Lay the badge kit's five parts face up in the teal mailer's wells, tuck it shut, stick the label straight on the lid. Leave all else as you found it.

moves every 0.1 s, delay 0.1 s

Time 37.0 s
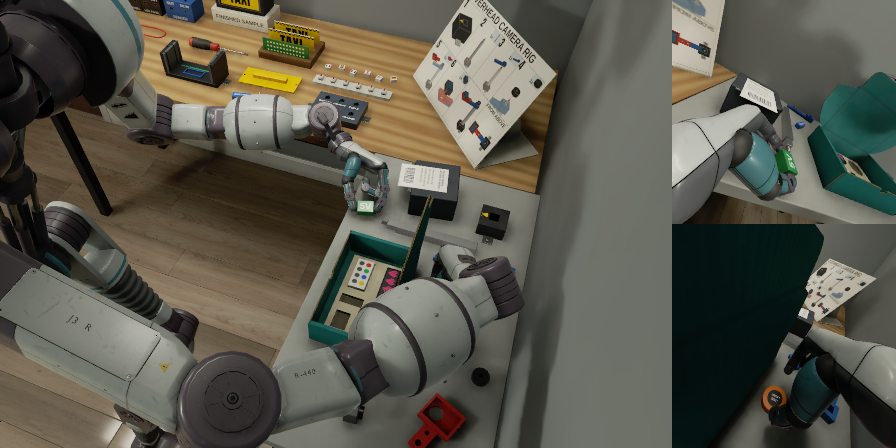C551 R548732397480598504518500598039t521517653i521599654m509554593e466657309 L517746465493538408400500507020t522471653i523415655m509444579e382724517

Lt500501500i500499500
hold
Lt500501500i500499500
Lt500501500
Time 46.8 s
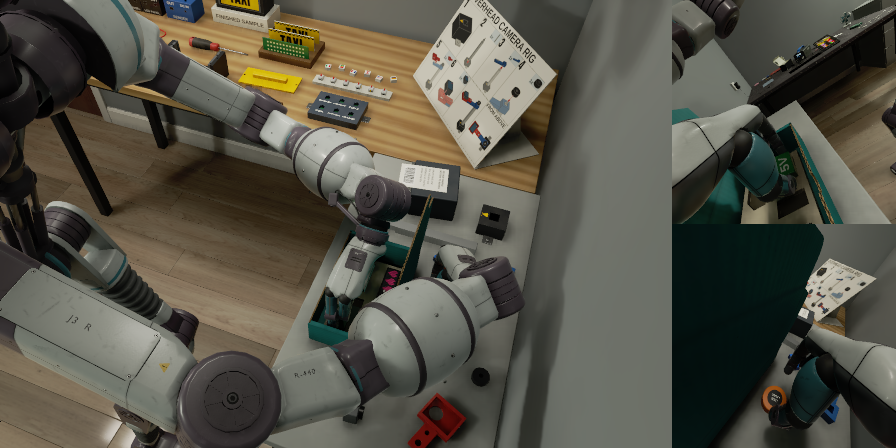C551 R548732396480598504518500598039t521517653i521599654m509554593e466657309 L500740389490598484535519592023t521474653i523415655m509444579e452711507

Lt500504500
Li500498500
Lt500503500
hold
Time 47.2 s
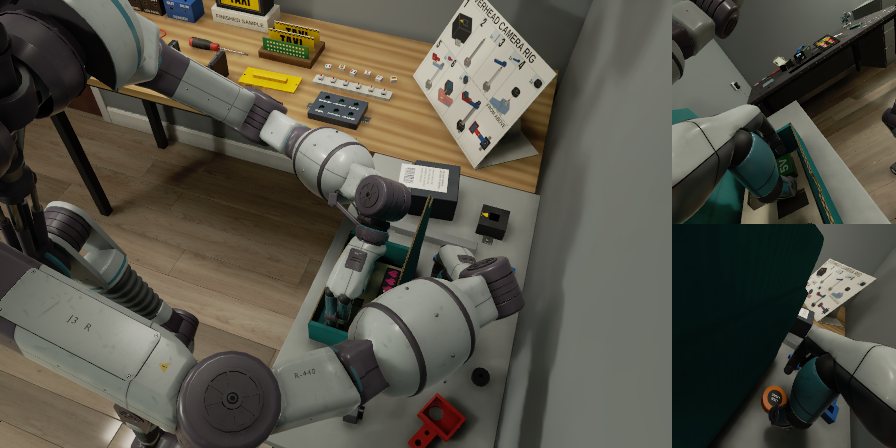C551 R548732396480598504518500598039t521517653i521599654m509554593e466657309 L500740389490598484535519592028t521477653i523412655m509444579e452711507

hold
Lt501502500
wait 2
R500510501t500498500i500502500 L500493500
R499520501 L501485501
R498527502 L505483508500498501500t500499500i500498500m500501505
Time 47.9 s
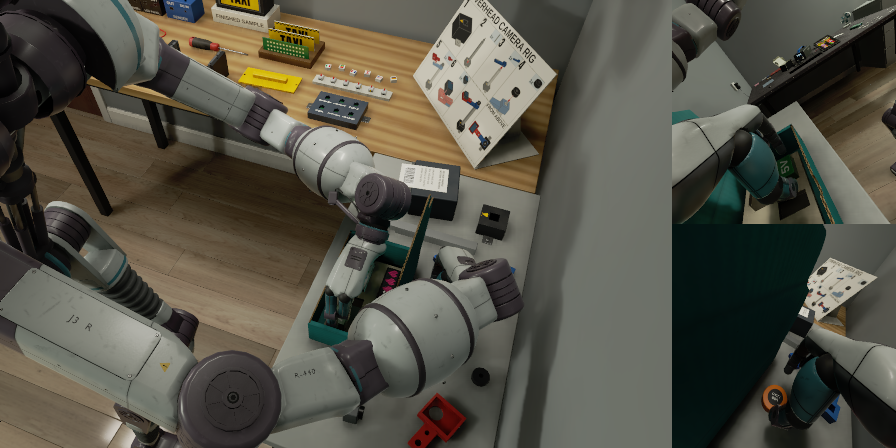C551 R548736397480598504518500598040t521516653i521600654m509554593e465660311 L500737389490598484535519592029t522478653i523412655m509444579e453710507

R500526501t500502500i500498500 L510483517501496503500t499499500i499496499m500500507
R500521501t500505500i500495500 L516480527502493504500t499503501i499493500m500500507
R500514501 L520474534502492505500t499506500i499491500m499500508
R500507500t500505500i500495500e501500503 L522472537502491505500t500505500m499501506
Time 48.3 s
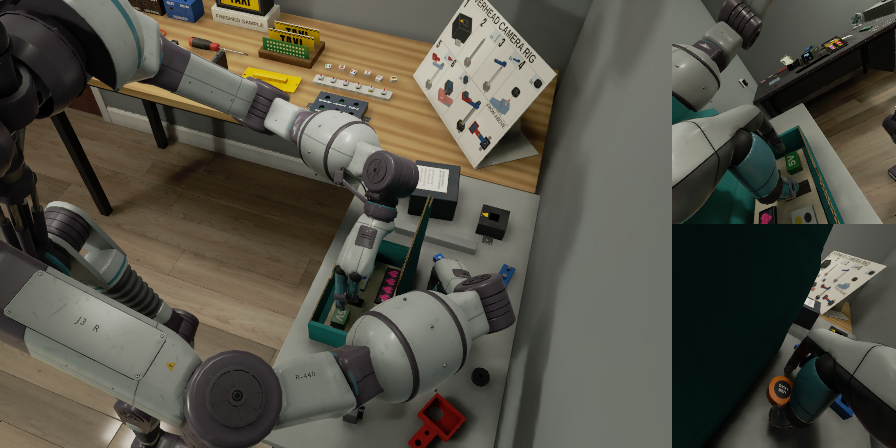C551 R548745397480598504518500598036t521519653i521596655m509554593e465665314 L506728399486598485526518595035t521480653i522405655m509445587e454705514

Rt500504500i500495500 L523471537502491506500m500501506
Rt500504500i500495500 L524470537502490506500i500499500
Rt500504500i500495500 L524471537502490506500
Rt500504500i500495500 L524470537503490505500
